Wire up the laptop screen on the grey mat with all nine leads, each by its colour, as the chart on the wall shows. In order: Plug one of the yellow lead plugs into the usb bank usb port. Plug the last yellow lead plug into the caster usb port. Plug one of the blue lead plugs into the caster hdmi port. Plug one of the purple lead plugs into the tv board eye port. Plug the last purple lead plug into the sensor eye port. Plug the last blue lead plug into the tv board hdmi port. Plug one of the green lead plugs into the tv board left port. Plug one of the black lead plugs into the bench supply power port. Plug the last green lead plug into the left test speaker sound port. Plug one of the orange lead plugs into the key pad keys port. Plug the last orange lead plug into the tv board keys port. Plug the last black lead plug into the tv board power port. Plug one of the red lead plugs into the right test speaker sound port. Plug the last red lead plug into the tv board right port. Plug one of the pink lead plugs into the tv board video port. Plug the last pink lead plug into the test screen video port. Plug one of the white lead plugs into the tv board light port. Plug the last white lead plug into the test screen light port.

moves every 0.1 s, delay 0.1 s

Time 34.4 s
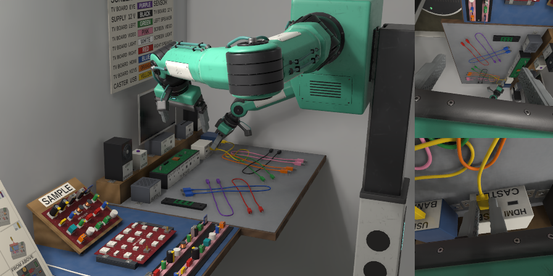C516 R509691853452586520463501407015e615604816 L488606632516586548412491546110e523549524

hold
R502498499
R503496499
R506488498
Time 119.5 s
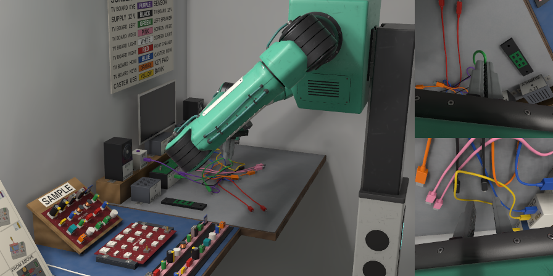C516 R522683808512586549403501524025e599607813 L520658712495599512407499464003e492618619

L517537487501495500500e516515485
L517538486502495501500e517515483
L516538486502495501500e518514483
L516538487502496501500e518513484
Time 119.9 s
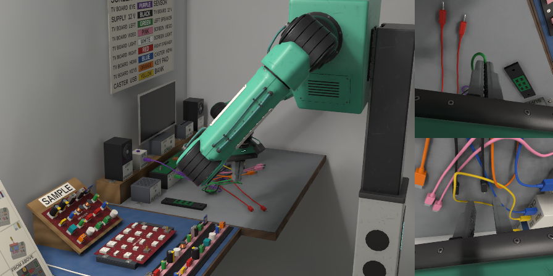C516 R522684808512587549403500524025e599607813 L527675707493599514410499456003e499625612

L516538487503496501500e518512484
L515536487502496501500e517511485
L513529488502497501500e514508489
L511521490501498501500
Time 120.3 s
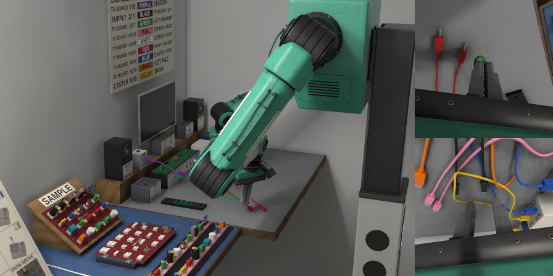C516 R522684808512587549403500524025e599607813 L533691703490598517413499451003e507631605

L508511492
hold
hold
hold
hold
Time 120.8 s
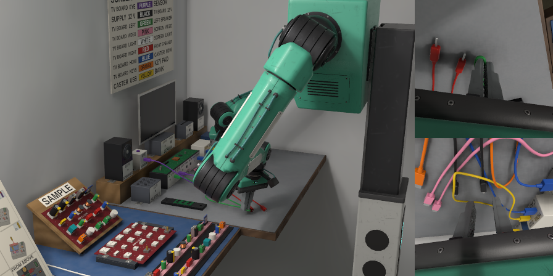C516 R522684808512587549403500524025e599607813 L534695702487597519414499449003e510632603

R501498498
R502498497
hold
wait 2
L499500502499501499500
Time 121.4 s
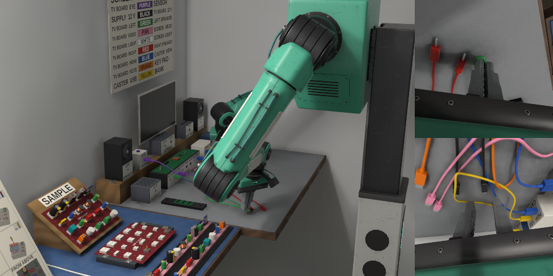C516 R522684808512587549403500524025e599607813 L534695702487597519414499449003e510632603

L493501509499500500500
L490500512
L489499512500500500510
L493499507501500500509
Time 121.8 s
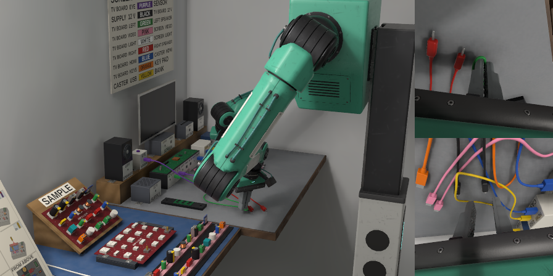C516 R523684808512587549403500524025e599607813 L531696705487598518414498449003e509632607

L497499502
hold
L500498500
L497490504
